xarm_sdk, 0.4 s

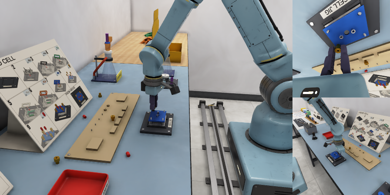R 473 -64 61, 0 1 -100, 27 96 1, 15. Base. Camera 382 765 459, 13 -91 -40, -99 -14 1
arm.set_servo_cartesian([472.7, -63.8, 60.5, 179.6, -0.3, 164.3])
arm.set_gripper_position(174)
base.move(0.0, 0.0, 0.0)

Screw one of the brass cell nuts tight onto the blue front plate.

arm.set_servo_cartesian([478.2, -69.1, 59.5, 179.7, -0.4, 111.7])
arm.set_gripper_position(62)
base.move(0.0, -0.2, 0.0)
